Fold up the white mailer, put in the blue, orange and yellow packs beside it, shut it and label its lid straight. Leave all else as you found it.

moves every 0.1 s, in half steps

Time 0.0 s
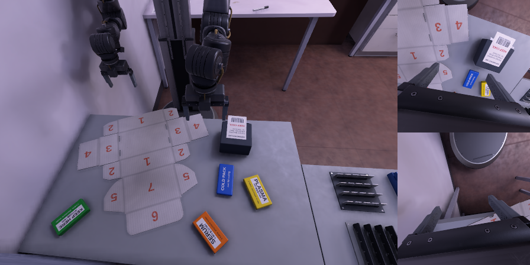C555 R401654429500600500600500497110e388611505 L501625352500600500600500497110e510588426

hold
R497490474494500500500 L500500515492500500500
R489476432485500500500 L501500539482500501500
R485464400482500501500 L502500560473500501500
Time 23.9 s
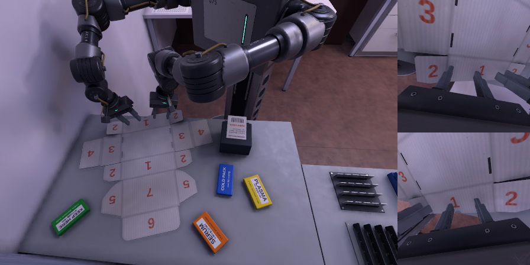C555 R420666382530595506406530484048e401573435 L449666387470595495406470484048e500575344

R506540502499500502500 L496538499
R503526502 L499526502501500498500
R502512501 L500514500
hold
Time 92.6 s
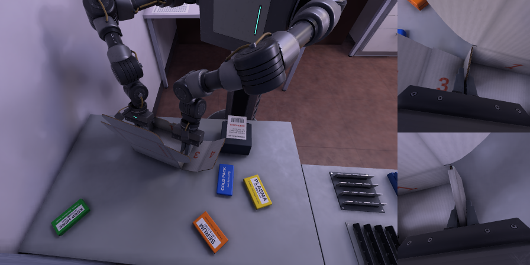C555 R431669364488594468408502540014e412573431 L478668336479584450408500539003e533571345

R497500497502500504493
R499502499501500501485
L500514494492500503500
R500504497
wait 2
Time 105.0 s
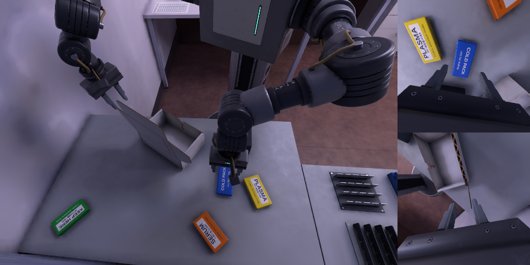C555 R424620366516599504437514424036e427539424 L517657317501600500401501516072e572562326

R478498483 L500518500
hold
hold
hold
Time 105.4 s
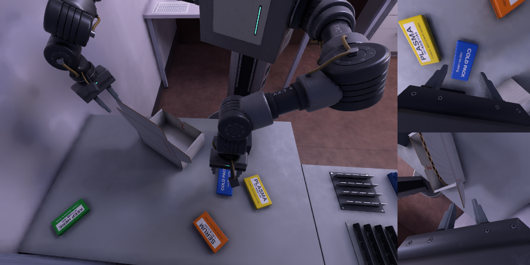C555 R421619364518598503436514425036e429540422 L517659317500600500401500516072e572563325

hold
L501500499
hold
hold
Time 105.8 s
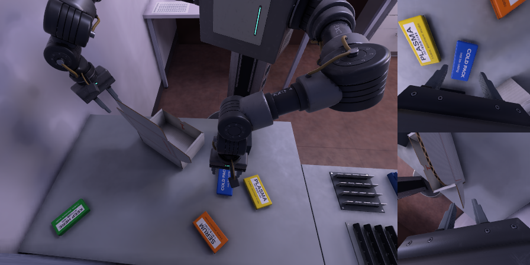C555 R421619363518598503436514425036e429540422 L518660317500600500401500516072e572563325

hold
hold
hold
hold
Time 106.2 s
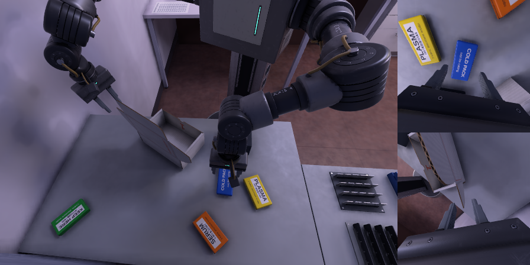C555 R421619363517598503436514425036e429540422 L518660317500600500401500516072e572563325

L501498501
hold
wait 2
R503500500 L501500501 B500500499
R506500500 L507500501 B501500496
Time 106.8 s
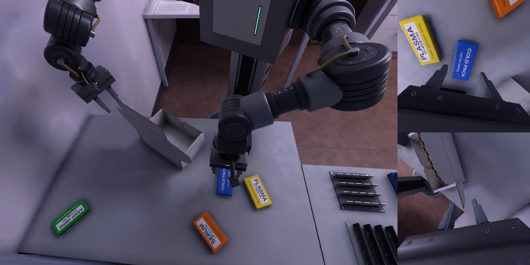C555 R421619363517598503436514425036e429540422 L518659317500600500401500516072e572563325

R510500498 L511500502500498500500 B503500492
R511500497500498500500 L516500504 B504500489
R514500494500496500500 L520500505500496500500 B505500486
R521500492500496500500 L529500504500496500500e525492496 B505500483
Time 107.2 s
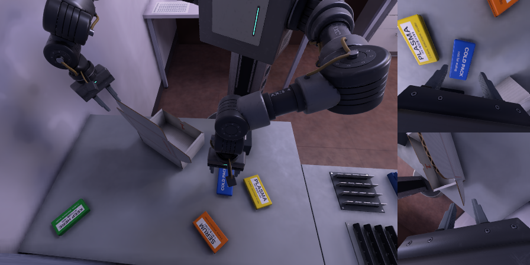C555 R420619365517598503434514426036e427540424 L516659318500600500402500518072e570563323

R527500487500496500500 L536498505500494500500 B506500480
R533500483500494500500 L542498506500494500500 B507500479
R535498479500492500500 L547500505500492500500 B508500478
R538500474500492500500 L552502503500492500500 B508500478
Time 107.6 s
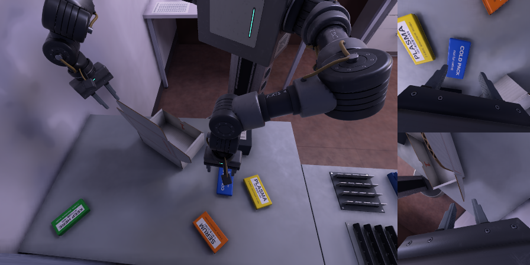C555 R418619368517598503433514427036e426540426 L513659318500600500402500519072e567562318

R539500472500492500500 L554500501501492498500 B507500478
R540500473500490500500 L554498500501492498500 B507500479
R539500474500490500500 L553498501500492500500 B506500481
R535500473500492500500 L550500501500492500500 B506500483
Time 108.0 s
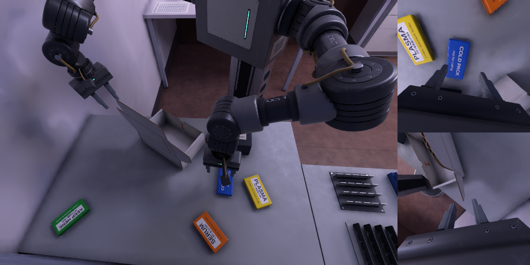C555 R418619368517598503433514427036e428540426 L513659318500600500402500520072e566562312

R532500473500494500500 L546500500500492500500 B505500486
R528498475500494500500 L540500497500492500500 B504500489
R523500479500494500500 L532500499500494500500 B502500493
R519500481500494500500 L524500499500496500500
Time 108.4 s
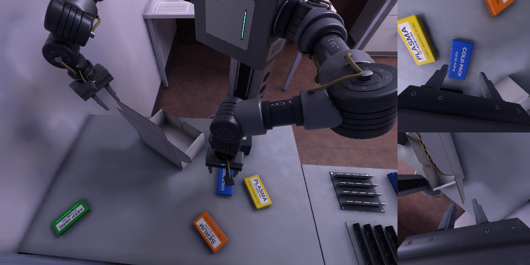C555 R419619365517598503434514426036e431541424 L515659318500600500402500518072e568562309

R514500485 L520500498500496500500
R512498489500496500500 L517500496
R507500493 L511500497
R503500495 L506500499
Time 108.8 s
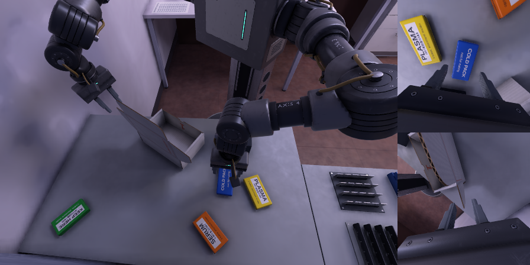C555 R422619363517598504436514425036e434542421 L518659317500600500401500516072e572562309

hold
hold
L499524497
L499548494500498500500
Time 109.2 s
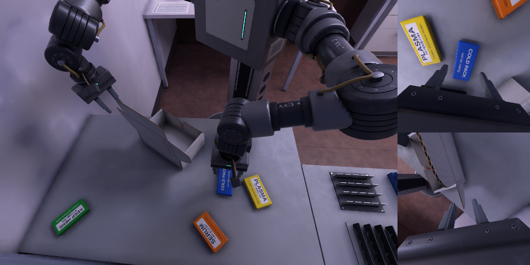C555 R422619363517598504436514425036e434542421 L518661317500600500401500516072e572563308

L499558494
L498552496
L498542499
L502532501499500502495
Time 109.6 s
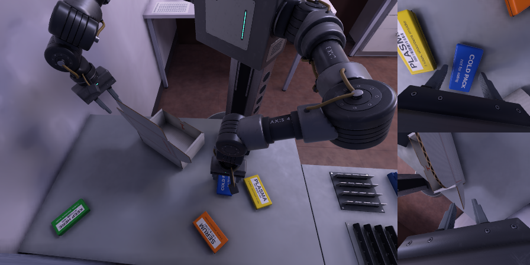C555 R422619363517598504436514425036e434542421 L518671316500600500401500515072e569570308

L502518501
hold
L500500500500500500495
L500500500500500500495
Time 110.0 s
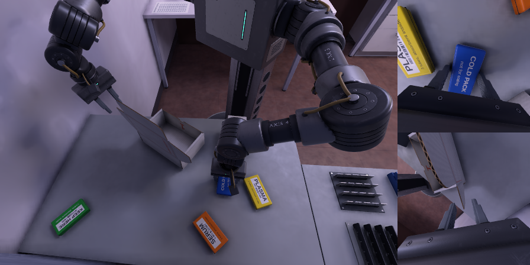C555 R422619363517598504436514425036e434542421 L518674316500600500401500515065e570572308

L500500500500500500495
L500500500500500500495
L500498500500500500495
L500498500500500500495
hold
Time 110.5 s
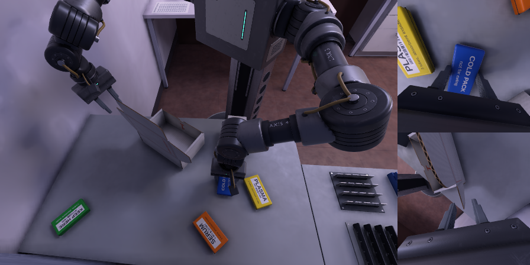C555 R422619363517598504436514425036e434542421 L518674316500600500401500515058e570572308

L499492502
L499460502
L500424500e512448503
L500400500e516436505
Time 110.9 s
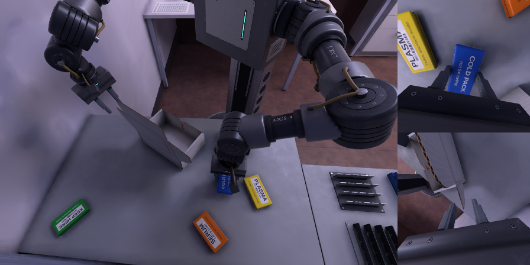C555 R422619363517598504436514425036e434542421 L518666316499600500401499515058e571567308

L498400503500502500500e511434509
L487412513501514498500e496444510
L471432524501530498500e476454511
L452460539500552500500e449468513
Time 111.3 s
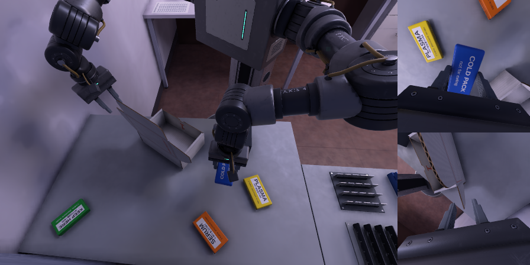C555 R422619363517598504436514425036e434542421 L516649318500600500403500525058e571556310

L441482550500568500500
L431496558500576500500
L431500558500576500500
L430500560500578500500
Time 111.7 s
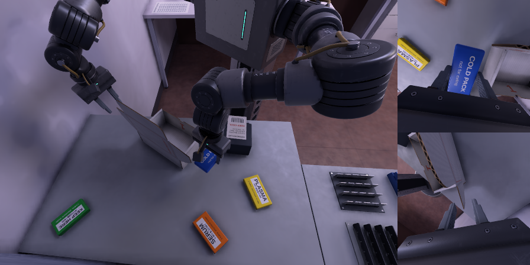C555 R422619363517598504436514425036e434542421 L503647329500600500427500568058e556553313

L431498558500578500500
L430498560500578500500e419488535
L431498558502576501500e422488538
L431498558501576503500e424488542
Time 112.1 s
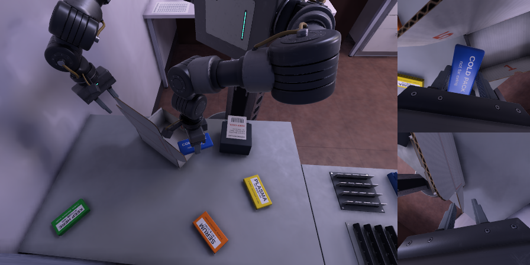C555 R422619363517598504436514425036e435542421 L489647341500600500473500596058e540551320

L431500558499578502500
L432500559500578500500
L431498558500578500500
L431498558500578500500
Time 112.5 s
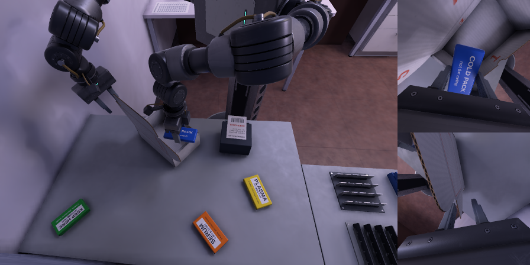C555 R422619363517598504436514425036e434542421 L475647352500600500527500596058e524549330

L436500554499574502500
L459500536502548501500
L483498515
hold
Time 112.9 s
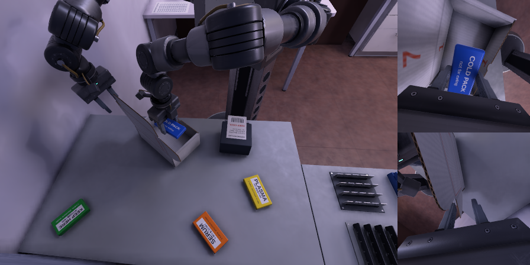C555 R422619363517598504436514425036e434542421 L465647360500600500559500581058e516549337

hold
hold
hold
hold
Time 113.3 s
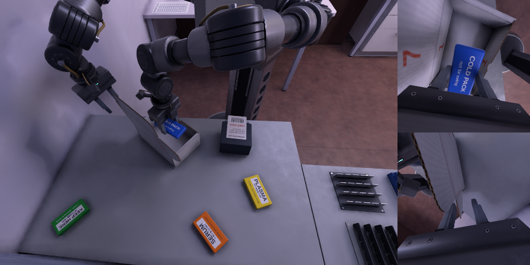C555 R422619363517598504436514425036e434542421 L466647360500600501558499581058e516549337

L502498501
hold
hold
hold
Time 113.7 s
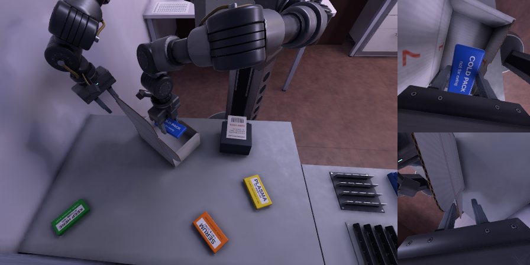C555 R422619363517598504436514425036e434542421 L466646360500600501558499581058e516548337

L482516514498512499500
L468538525498522499500
L474568524500520500500
L489586510
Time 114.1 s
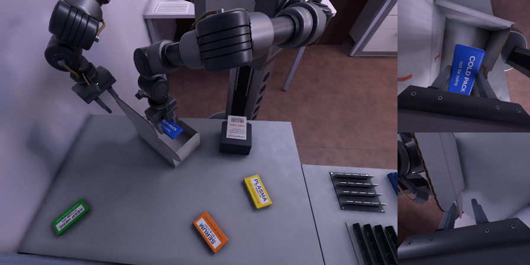C555 R422619363517598504436514425036e434542421 L461653364501600500566499575058e510553341

L500596500
L502592497
L501568498
L501540503
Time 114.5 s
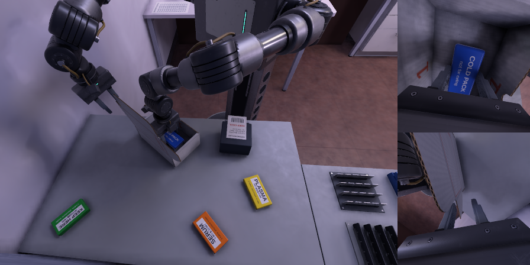C555 R422619363517598504436514425036e434542421 L462671363500600501567499574058e507567341

L499514502e496508502
L502504501499500502514e498496503
hold
hold
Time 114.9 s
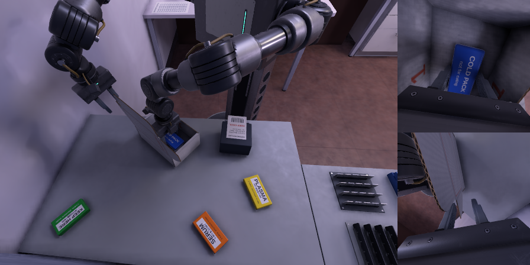C555 R422620363517598504436514425036e434542421 L461673364500600500567500574062e507567342

hold
L500494500
R500498504 L500456500
R499498506499502502500 L500414500
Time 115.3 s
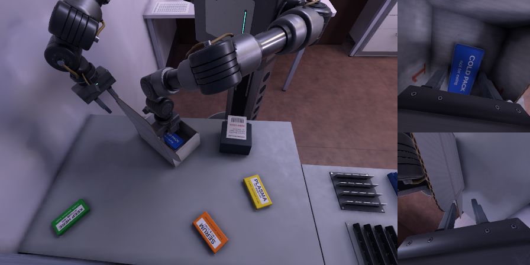C555 R422619363517598504436514425036e434542421 L461671364500600500567500574072e507565341

R499498509 L501390498
R499498509499502502500 L507392497
R499500509498502499500 L529414476
R497500508498504499500 L555444454499502497500
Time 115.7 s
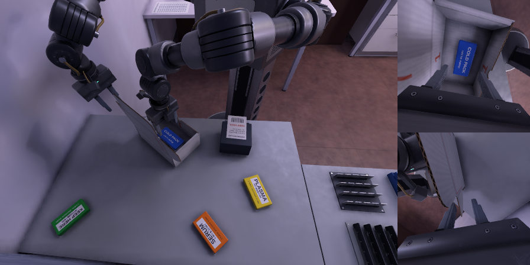C555 R421619365517599503435513425036e432541424 L463650362499600500567501574072e513550339

R499500506 L575474436501504498500
R499498506499502502500 L584492430
R497500508499502502500 L588500427500504500500
R497500508499502502500 L587500429e584488449
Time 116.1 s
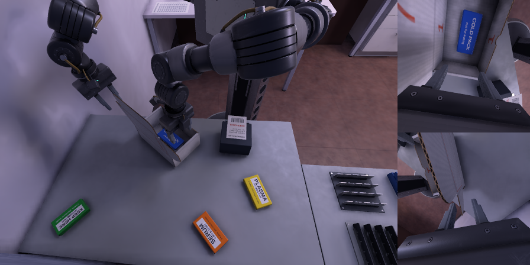C555 R421619366516599501433512427036e429540427 L479647348499600500569500573072e529546327

R497500508499502502500 L586500431500504500500e585488454
R496498510499504502500 L585500428501504498500
R499498509 L584500425501506498500
R500500507500502500500 L577500421e594516459
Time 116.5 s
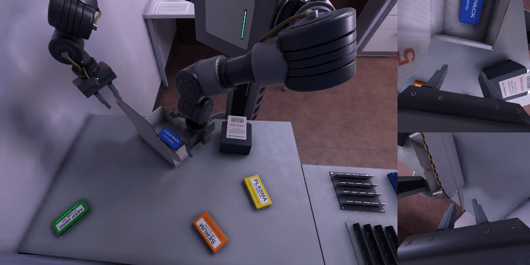C555 R420619368515599500432511428036e426539429 L496647334500600501571500570072e547545319

R497500508500502500500 L565500411498504499500e585522466
R497500508 L549500403498504499500e572528472
R497500508497502501500 L528500398500506500500e549526481
R496500510497504501500 L513500392500504500500e524522489
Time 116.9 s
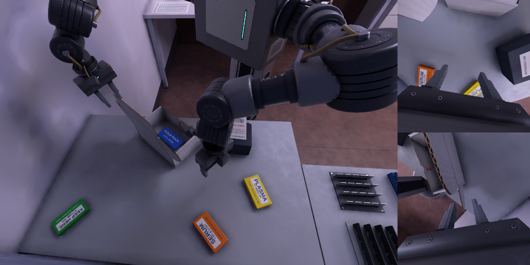C555 R420619369515599500431510429036e424539431 L507647315500600500573500568072e562550313

R496500510 L498500390498504499500
R496498510500502500500 L488498391498504499500e479518499
R497500508500502500500 L484500389498504499500e467526500
R497500508 L486502390500504500500
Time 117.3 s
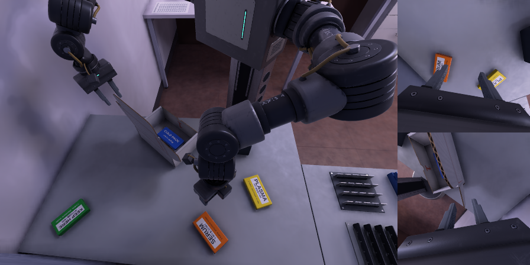C555 R419619371515599499429510430036e422539434 L506647293500600501575499566072e559554312

R499500509499502502500 L485508392499504502500
R499498509499504502500 L485518396497504501500
R497498508 L488550429
R497500508500502500500 L490576463
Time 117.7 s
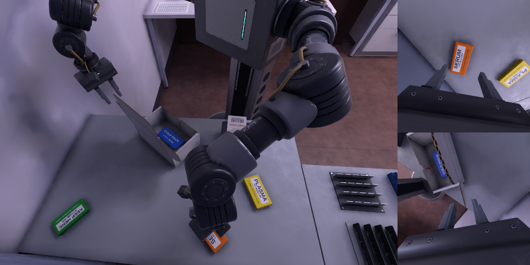C555 R419619372514599498428509431036e420538436 L504651273500600501577500564072e547561314

R499500506 L497566486
hold
hold
hold
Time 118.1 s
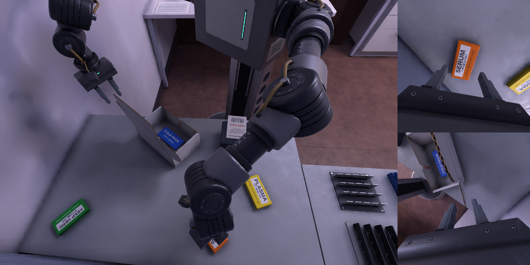C555 R419619373514599498427509432036e420538437 L503659271500600500577500564072e544568314

hold
hold
hold
L499500497
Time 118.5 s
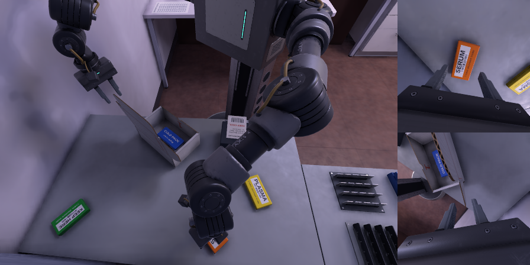C555 R419619373514599498427509432036e420538437 L503659272500600500577500564072e544568314

hold
hold
hold
L498526503500502500500
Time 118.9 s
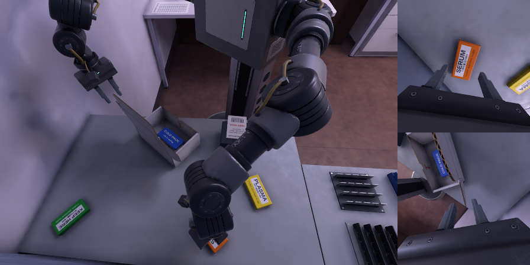C555 R419619373514599498427509432036e420538437 L503659271500600500577500564072e544568315

R500500500 L494548506500504500500
L495558504
L497552501
L499544502
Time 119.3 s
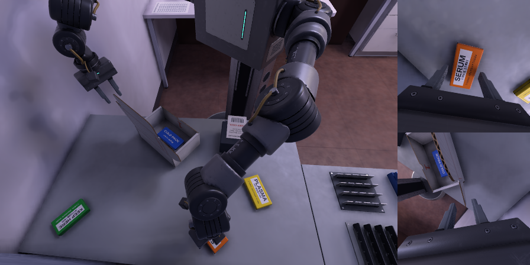C555 R419619373514599498427509432036e420538436 L502669272500600500578500563072e542575315

L501534503
L500518500
hold
hold
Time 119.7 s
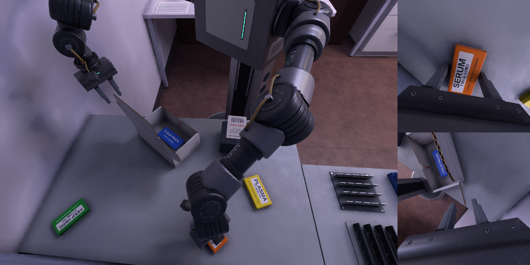C555 R419619373514599498427509432036e420538436 L502674272500600500578500563072e541578316

L499498502500500500495
hold
hold
hold
L500500500500500500495
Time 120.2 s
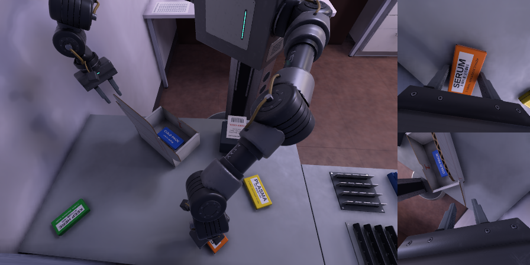C555 R419619373514599498427509432036e420538436 L502674272500600500578500563067e541578316

hold
L500500500500500500495
hold
L500500500500500500495
hold
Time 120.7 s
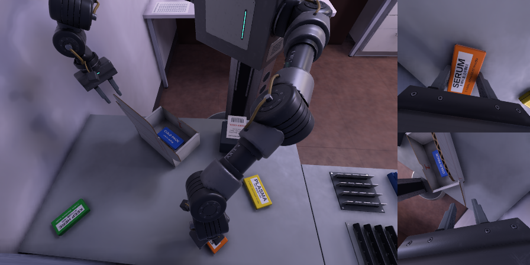C555 R419619373514599498427509432036e420538436 L502674272500600500578500563058e541578316

L502492501
L500458500
L500420500
L500396500
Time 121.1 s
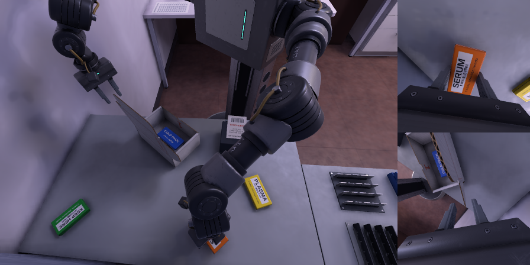C555 R419619373514599498427509432036e420538436 L502664272500600500578500563058e543572315

L503396507
L506412532
L509434562501498498500
L513464588500496500500
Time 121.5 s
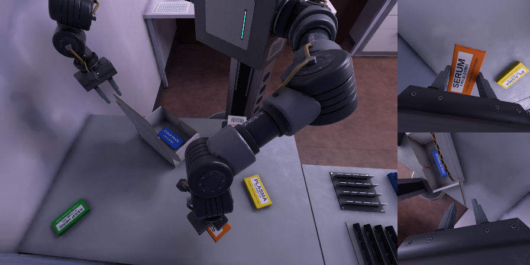C555 R419619373514599498427509432036e420538436 L503648280500600499577500564058e550558314

L515486604502496501500
L516498614502496501500
L515500616503496499500
L512500616501494498500
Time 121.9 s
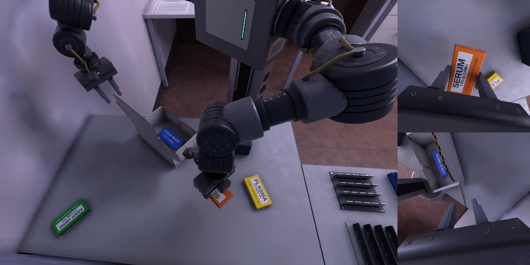C555 R419619373514599498427509432036e420538436 L506647302500600499575501566058e562554311

L505500616
L490500614502494501500
L475502609503494499500
L453502602503494499500
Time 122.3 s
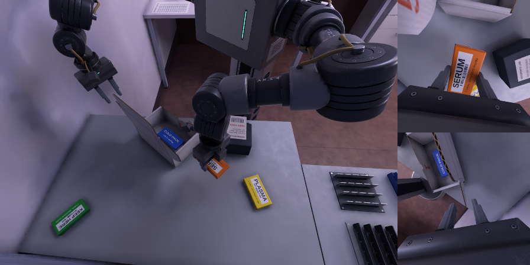C555 R419619373514599498427509432036e420538436 L504647324500600500573500569058e560554312

L435502594e416496525
L421500585500496500500
L416500577500496500500
L416498575500494500500
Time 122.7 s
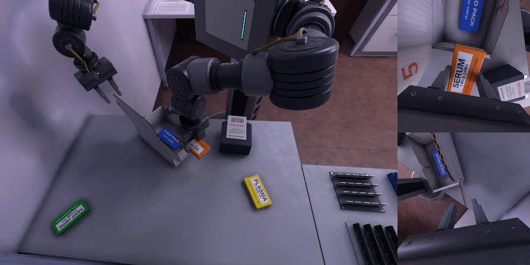C555 R419619373514599498427509432036e420538436 L488647341500600500571500571058e541554318

L414500574
L414500574502496501500
L412500573501496503500
L414498574499496502500
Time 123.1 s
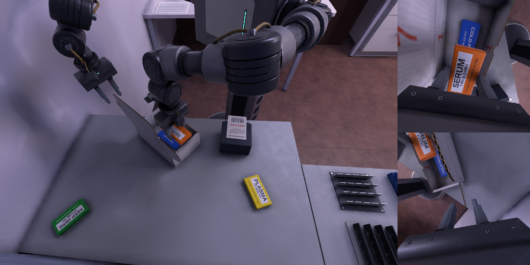C555 R419619373514599498427509432036e420538436 L470647356500600500568500573058e523555329

L419498570499496502500
L448498545
L479500518
hold
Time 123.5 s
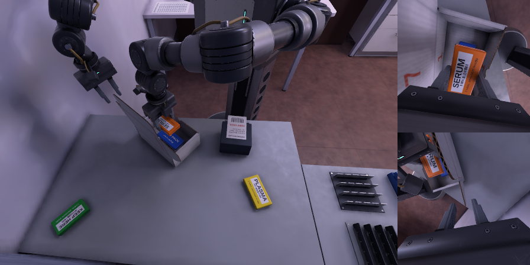C555 R419619373514599498427509432036e420538436 L461647364500600500567500574058e512556338

hold
hold
hold
hold
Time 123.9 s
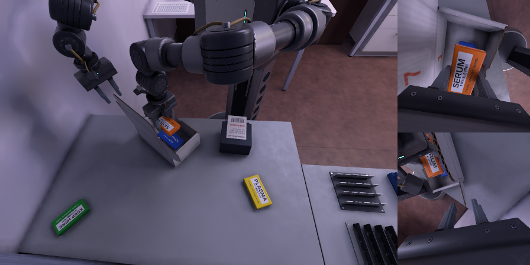C555 R419619373514599498427509432036e420538436 L461647363500600500567500574058e513556338

L502498501
L502498501
hold
hold
hold
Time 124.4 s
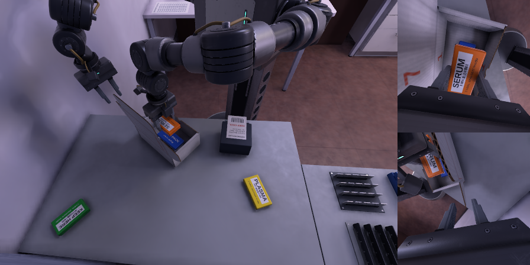C555 R419619373514599498427509432036e420538436 L461647364500600500567500574058e513556338

L500538500e491522504
L500578500e487546502
L501602498500498500500
L501596498
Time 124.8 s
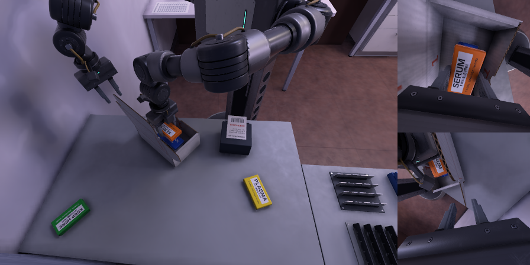C555 R419619373514599498427509432036e420538436 L461659363500600500567500574058e510564338

L500570500
L501542503
L500516500500500500500
L502504501500500500515
